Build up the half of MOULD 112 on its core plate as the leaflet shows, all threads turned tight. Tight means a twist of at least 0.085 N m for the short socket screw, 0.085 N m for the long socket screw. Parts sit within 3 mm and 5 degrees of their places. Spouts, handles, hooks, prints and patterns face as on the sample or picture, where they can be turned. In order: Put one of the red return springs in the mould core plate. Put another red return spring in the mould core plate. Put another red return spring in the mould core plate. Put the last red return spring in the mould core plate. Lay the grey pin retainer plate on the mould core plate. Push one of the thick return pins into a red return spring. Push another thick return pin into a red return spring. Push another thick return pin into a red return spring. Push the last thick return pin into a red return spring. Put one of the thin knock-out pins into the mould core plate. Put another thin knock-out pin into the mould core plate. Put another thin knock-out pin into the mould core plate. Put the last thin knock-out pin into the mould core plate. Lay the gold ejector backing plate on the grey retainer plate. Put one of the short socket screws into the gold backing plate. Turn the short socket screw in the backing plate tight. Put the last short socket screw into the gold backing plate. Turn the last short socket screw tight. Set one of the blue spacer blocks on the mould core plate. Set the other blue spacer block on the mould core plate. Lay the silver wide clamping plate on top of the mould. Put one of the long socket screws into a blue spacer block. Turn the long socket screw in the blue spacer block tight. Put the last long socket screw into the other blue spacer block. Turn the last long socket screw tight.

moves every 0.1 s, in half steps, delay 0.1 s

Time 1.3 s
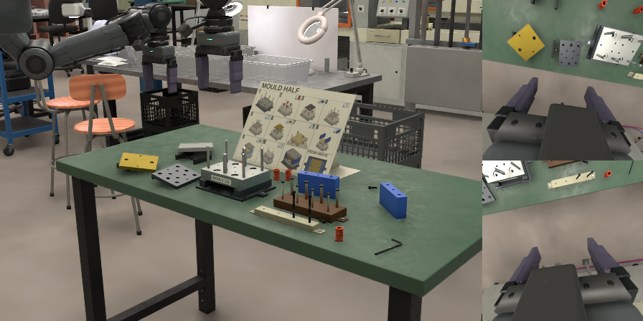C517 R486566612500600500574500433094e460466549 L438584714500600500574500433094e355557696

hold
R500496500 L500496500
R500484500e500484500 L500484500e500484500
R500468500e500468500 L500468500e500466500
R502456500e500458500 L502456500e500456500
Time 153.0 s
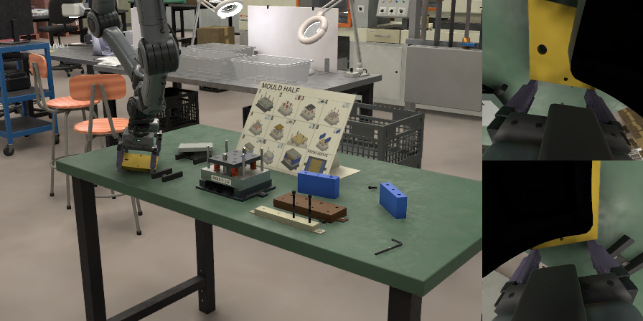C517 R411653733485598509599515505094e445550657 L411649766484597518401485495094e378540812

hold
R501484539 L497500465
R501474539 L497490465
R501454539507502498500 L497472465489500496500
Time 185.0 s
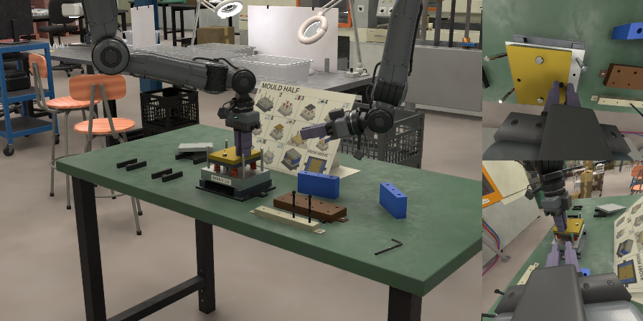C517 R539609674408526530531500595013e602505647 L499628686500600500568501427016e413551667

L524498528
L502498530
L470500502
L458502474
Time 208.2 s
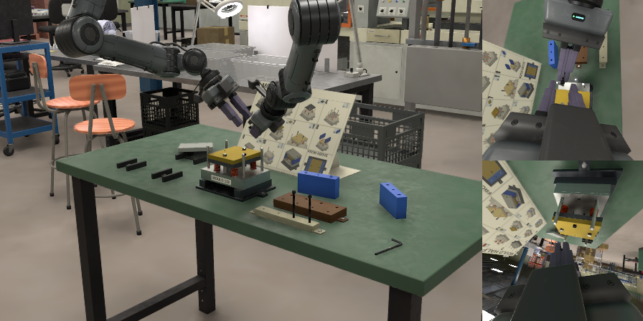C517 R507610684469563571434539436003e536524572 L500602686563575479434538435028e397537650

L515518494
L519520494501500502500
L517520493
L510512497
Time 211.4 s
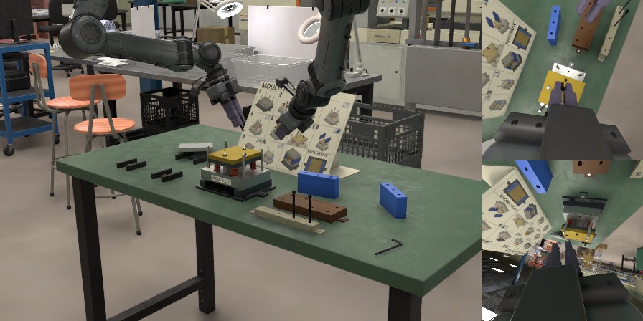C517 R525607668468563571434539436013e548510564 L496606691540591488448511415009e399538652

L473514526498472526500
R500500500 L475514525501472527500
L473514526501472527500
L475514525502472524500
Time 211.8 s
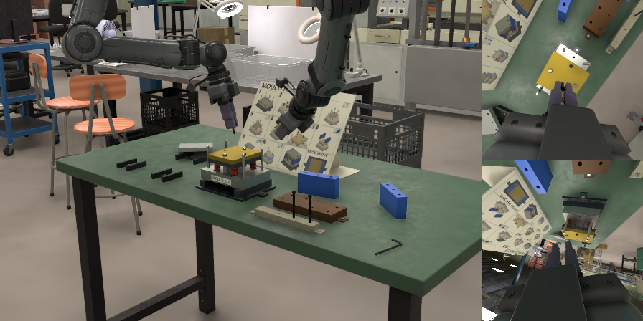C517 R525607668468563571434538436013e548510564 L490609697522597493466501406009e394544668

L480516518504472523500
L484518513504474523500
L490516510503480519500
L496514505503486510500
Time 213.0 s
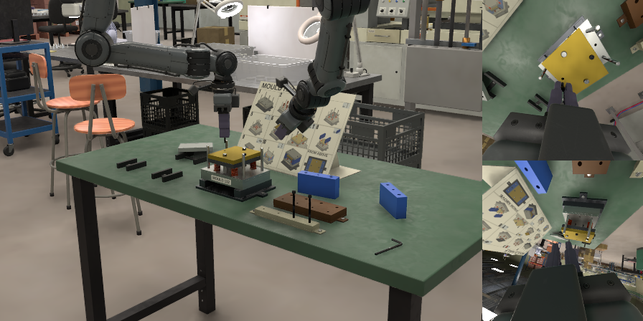C517 R525607668468563571434538436013e548510564 L485617702500600500493500400009e397549689

L497522499
L497522499
L500518500
L501512502
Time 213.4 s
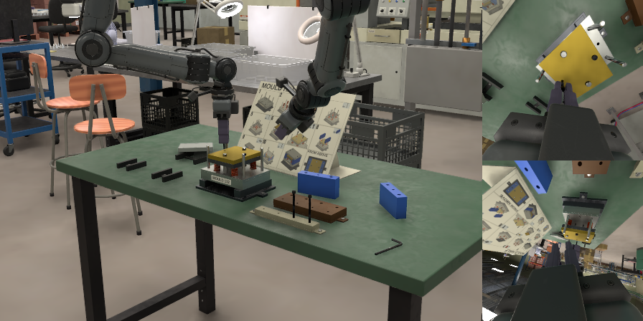C517 R525607668468564571434538436013e548510564 L484622702500600500493500400009e398549687

L500508500
L500508500
hold
hold
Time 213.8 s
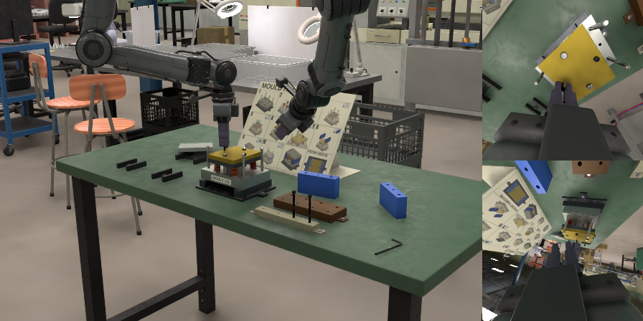C517 R525607668468564571434538436013e548510564 L484624702500600500493500400009e398549686

hold
L500506500
L500510500
L500512500
L500512500500500500510
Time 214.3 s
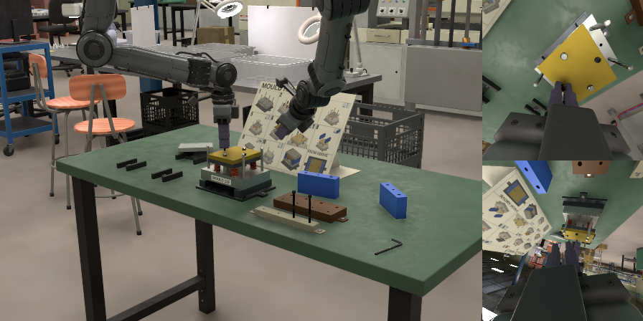C517 R525607668468564571434538436013e548510564 L484625702500600500493500400009e399549685

L500506500500500500505
L498502501
hold
hold
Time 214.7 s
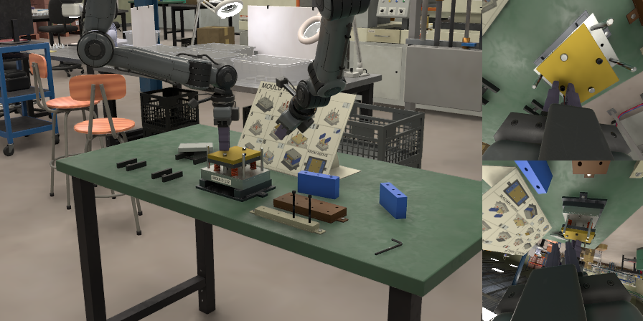C517 R525607668468563571434538436013e548510564 L484627702500600500493500400019e399549684

hold
hold
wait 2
L509504500
L519506501
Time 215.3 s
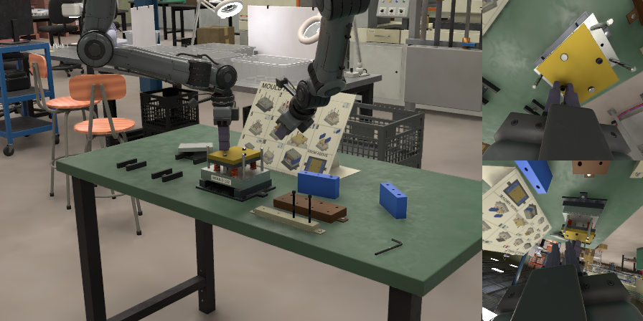C517 R525607668468563571434538436013e548510564 L484627702500600500493500400014e399549684

L515504507
L501502515
L477500517
L459500513
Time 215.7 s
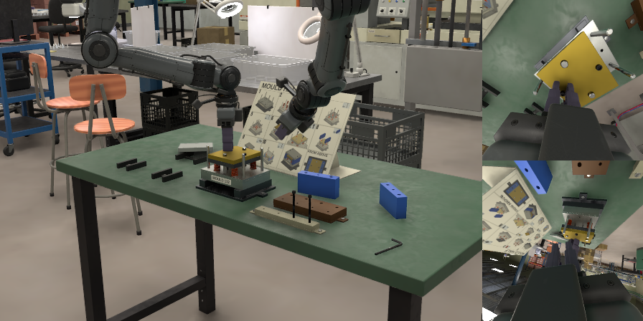C517 R525607668469564570434538436013e548510564 L487628702501600499493500400015e402549684

L467502498501498502500
L494500481
L526500477
L542500489
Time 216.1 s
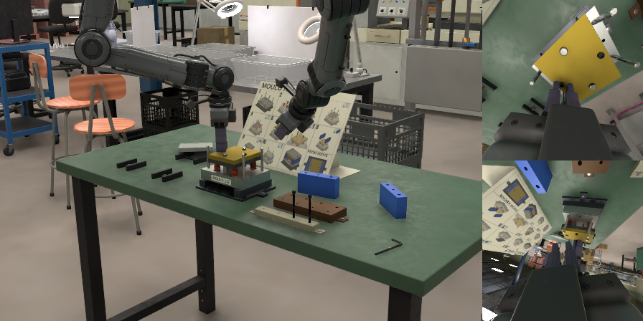C517 R525607669468563571434538436013e548510564 L482628701500600500494500400015e398548683

L532500505
L512500521
L495500523
hold
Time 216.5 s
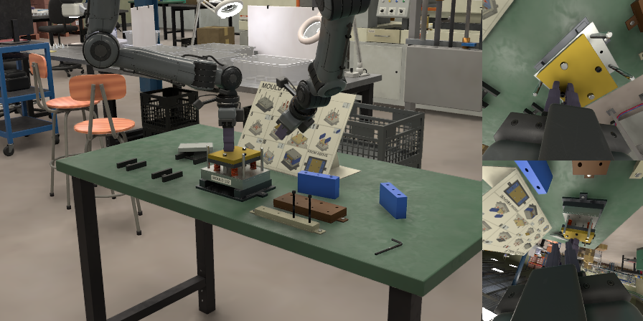C517 R525607668469564570434538436013e548510564 L488628702500600499493499400015e403549685

hold
L472500515
L453500514
L464500497
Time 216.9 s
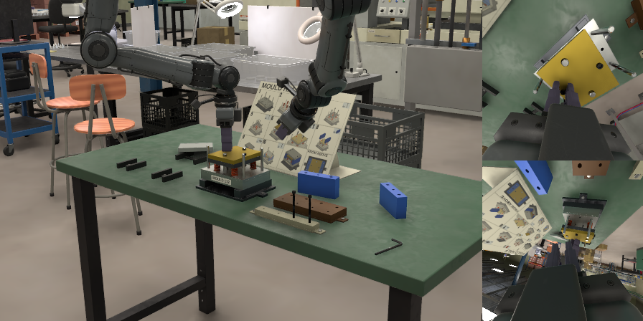C517 R525607668469564570434538436013e548510564 L485628703501600499494499400015e401549683

L494500481
L527500478
L543500488
L532500505
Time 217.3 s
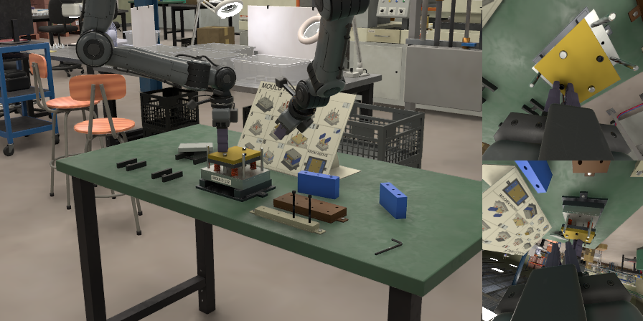C517 R524607669468563571434538436013e548510564 L484628701499600500494500400014e399549684

L507500521
L474500523
L458500514
L469500497
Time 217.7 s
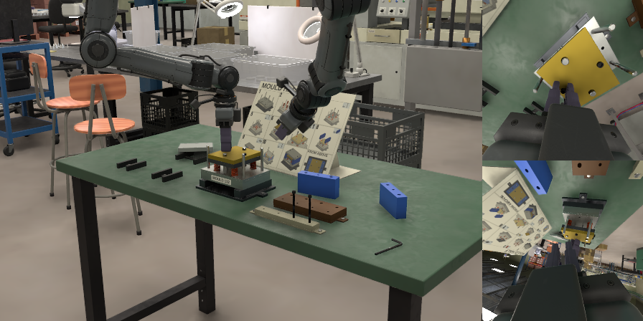C517 R525607668469564570434538436013e548510564 L485628703500600499493499400015e401549684

L494500481
L526500477
L543500488
L534500504
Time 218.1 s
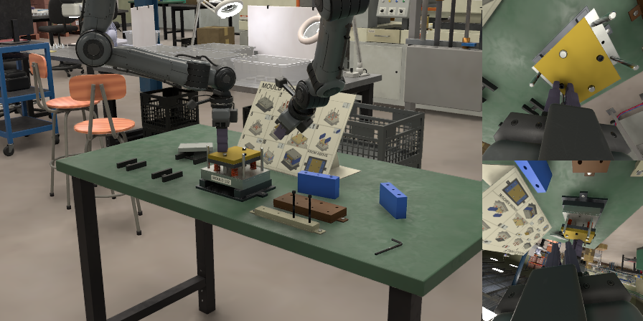C517 R524607669468563571434538436013e548510564 L484628701499600500494500400014e399549685

L512500521
L472500524
L455500513
L469500497
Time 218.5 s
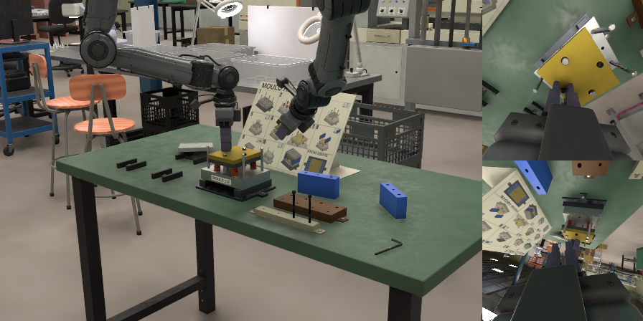C517 R525607668469564570434538436013e548510564 L484628703500600499493499400015e401549684

L496500480
L526500477
L542500489
L536500503
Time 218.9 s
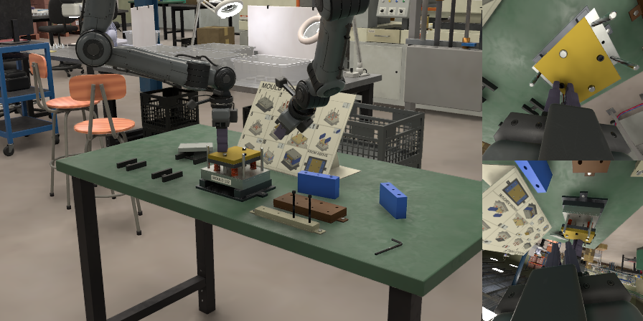C517 R524607669468563571434538436013e548510564 L484628701499600500494500400014e399549685

L515500519
L475500525
L455500513e468492483
L464500497e476494493
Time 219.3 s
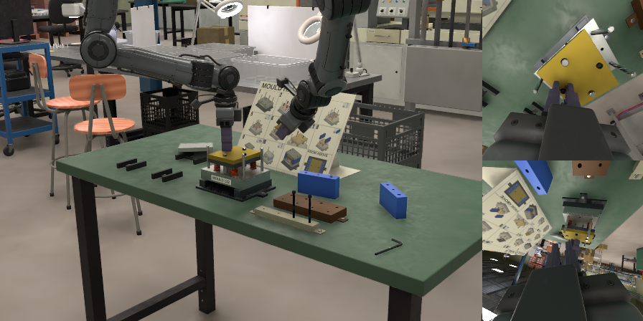C517 R525607668469564570434538436013e548510564 L485628703501600499493499400015e401549684

L491500480
L526500477
L543500488
L537500505
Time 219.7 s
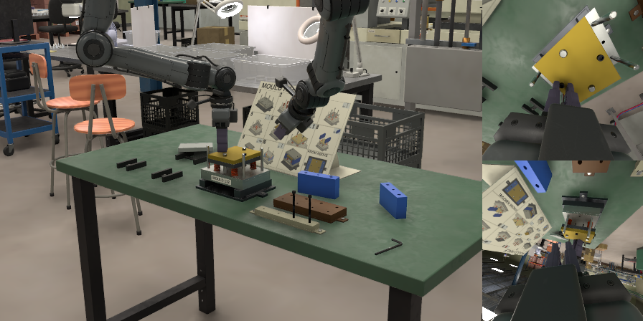C517 R524607669468563571434538436013e548510564 L484628701499600500494500400014e399549684

L512500521
L474500523
L455500513
L464502497
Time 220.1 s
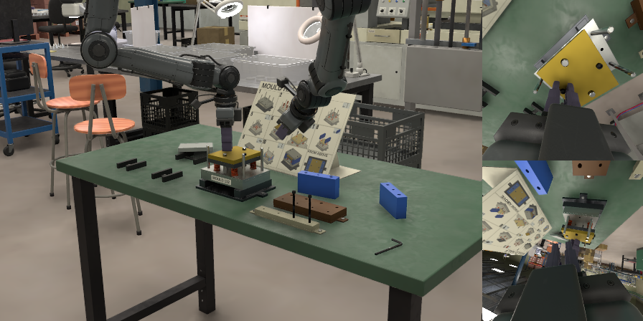C517 R525607668469564570434538436013e548510564 L485627703501600499494499400014e401549683

L489502481
L524500478
L543500488
L539500504
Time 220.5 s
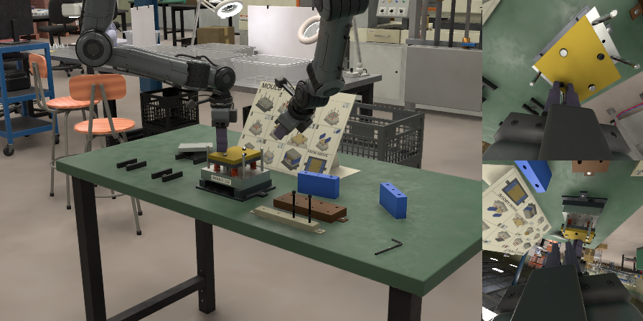C517 R524607669468563571434538436013e548510564 L483628701499600500494500400014e399549684

L513500520
L474500523
L455500513
L464500497
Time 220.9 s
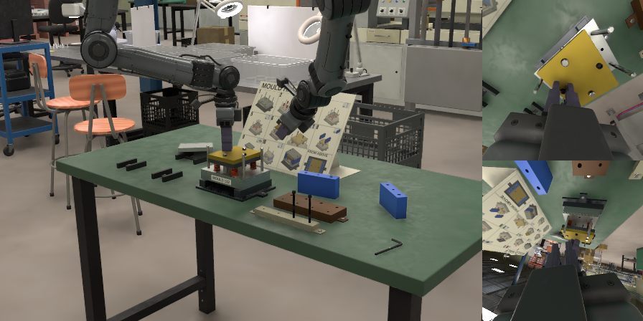C517 R525607668469564570434538436013e548510564 L485628703501600499493499400014e401549683

L489500481
L524500478
L544500485
L537500496
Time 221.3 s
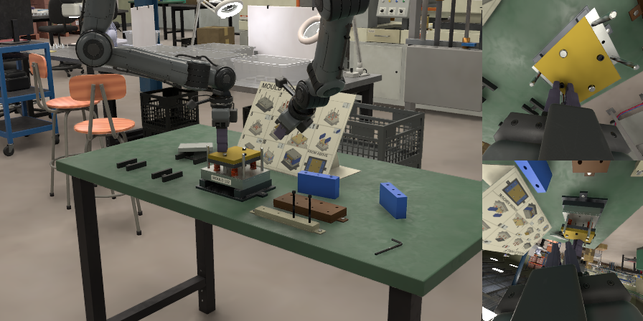C517 R524607669468563571434538436013e548510564 L483628701499600500495500400014e399549684

L520500503
L503500505
L496500505
hold
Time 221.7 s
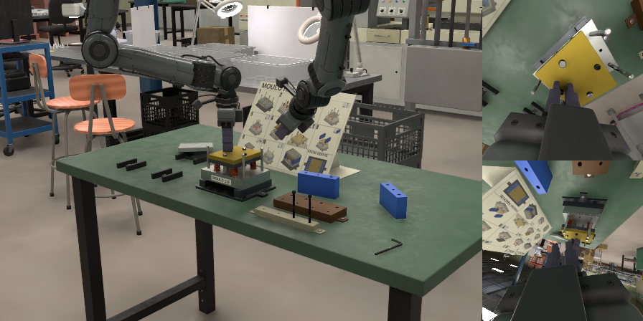C517 R525607668468563571434538436013e548510564 L487628702500600500494500400014e402549685

hold
L492500502500500500486
L485500501500508500500
L487500501500546500500
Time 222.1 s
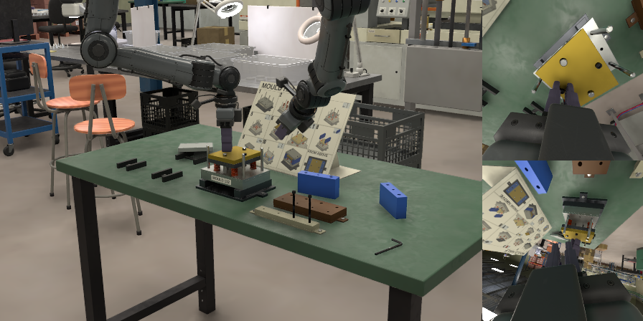C517 R525607668468563571434538436013e548510564 L486628702500600500493500400014e402549684

L496500500500586500500
L496500502500604500500
L498500501500608500500
L499500503503608501500
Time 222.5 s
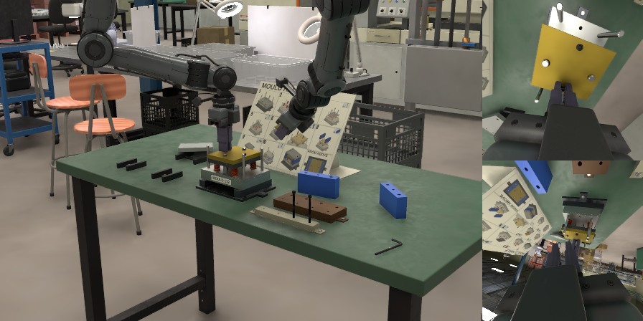C517 R525607668468563571434538436013e548510564 L485628702500600499436500424009e398549687

L499500503502600499500
L499500503500564500500
hold
hold
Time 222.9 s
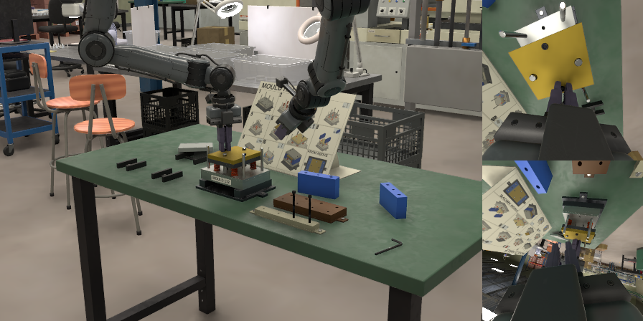C517 R525607668468563571434538436013e548510564 L484628702500600500404500471009e398549693

L500500500500502500510
L500500500500502500505
hold
hold
hold
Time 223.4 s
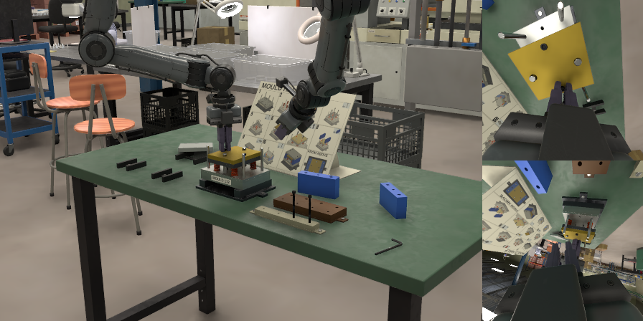C517 R525607668468563571434538436013e548510564 L484628702500600500404500472014e398549693

hold
hold
hold
L500492500
L499482503500498500500
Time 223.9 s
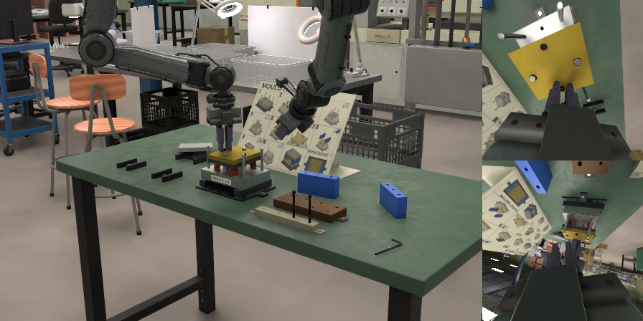C517 R525607668468563571434538436013e548510564 L484627702500600500404500472014e398549693

L497478504500490500500
L494478510500482500500
L484484525500472500500
L475488541500466500500
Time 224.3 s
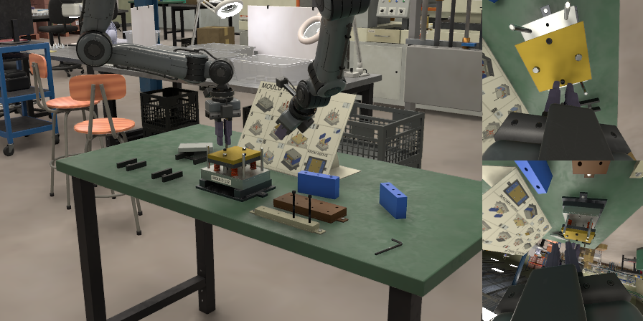C517 R525607668468564571434538436013e548510564 L483623704500600500407500463014e397549691

L470490549500464500500
L471490550500462500500
L469492551501462502500
L467492552501462502500
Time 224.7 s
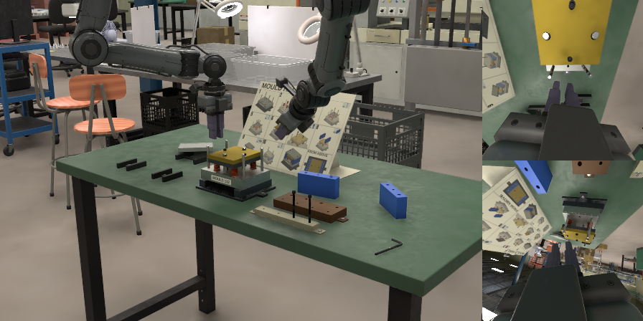C517 R525607668468563571434538436013e548510564 L477621714500600499422500438014e394548685

L467492552500462500500
L469492551502462499500
L469492551502462499500
L468492554500462500500
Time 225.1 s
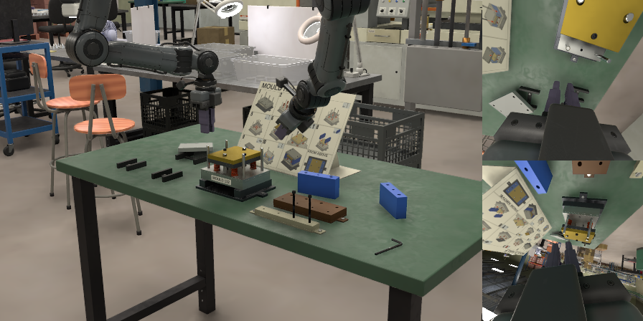C517 R525607668468564571434538436013e548510564 L470619726500600500443500418014e395547679

L469492551500462500500
L471492550501462502500
L471492550501464502500
L473492547500468500500
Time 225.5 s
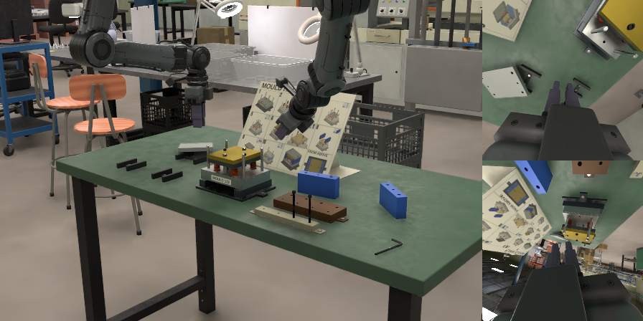C517 R525607668468563571434538436013e548510564 L463617737500600500470500405014e399547674

L481496531500476500500
L487498518501486502500
L494498510
hold
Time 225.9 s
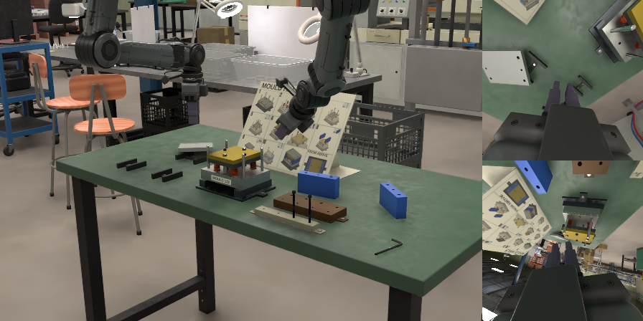C517 R525607668468563571434538436013e548510564 L459616744500600500485500401014e403548674

L500500500500500500500
hold
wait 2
R503502501501498497500
R505504504502496492500
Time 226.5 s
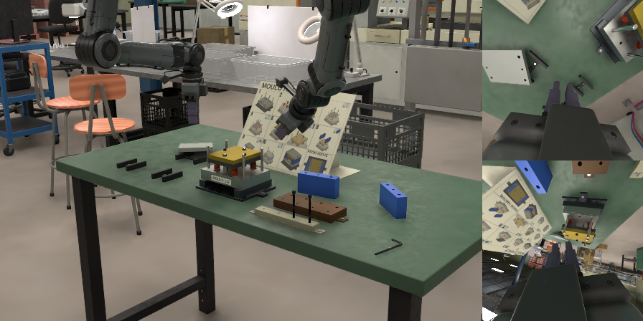C517 R525607668468564571434539436013e548510564 L459616744500600500485500401014e403548674

R508504507502494487500
R511504508503492485500
R514506508503490480500e492506502
R515508510503490476500e485510501
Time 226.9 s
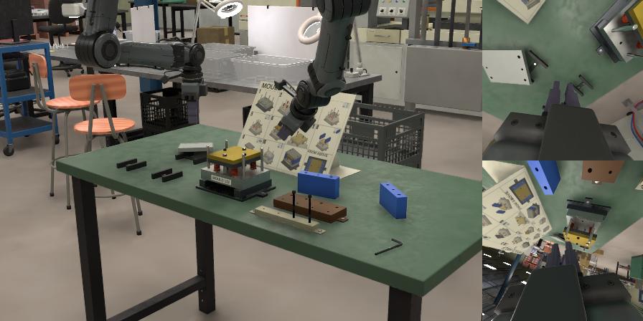C517 R527608670471565570442547433013e549511565 L459616744500600500485500401014e403548674

R516510512502488474500e486512503
R521510514502484470500e487512505
R524510514502482467500e485514506
R524510514501480465500e482514505
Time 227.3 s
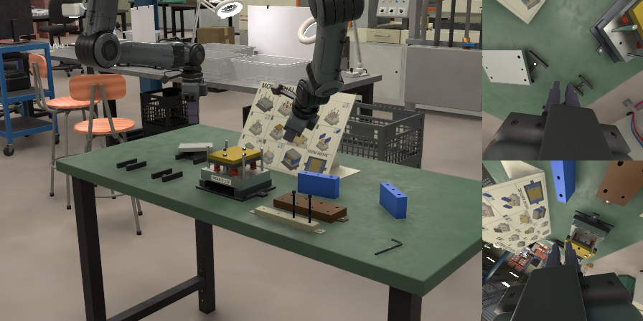C517 R531610673479569569461559429013e545514566 L459616744500600500485500401014e403548674

R527510515500478463500e481516506
R528510514498476460500e481516508
R530512513498474458500e480518509
R531510515497472456500e478520510
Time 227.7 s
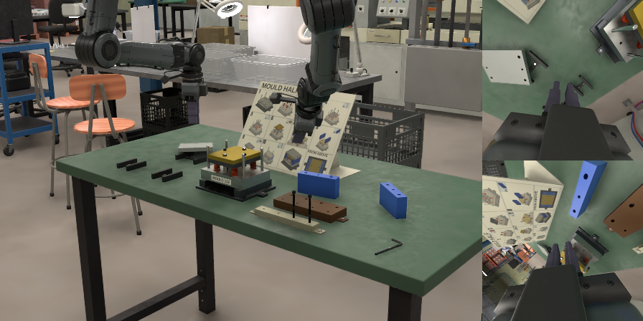C517 R537613676488575566493565425013e542517567 L459616744500600500485500401014e403548674

R531510515494470455500e477520512
R530510513490468457500e477520512
R532510512489466458500e476522515
R533508510488466457500e476520515
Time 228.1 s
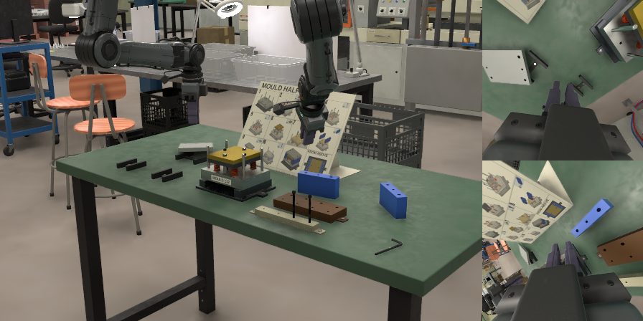C517 R544615679499580560532557424013e537522570 L459616744500600500485500401014e403548674

R530506509486464458500e475520516
R526506506482460459500e473522517
R528506505482458462500e474522519
R527504503480458463500e473522522
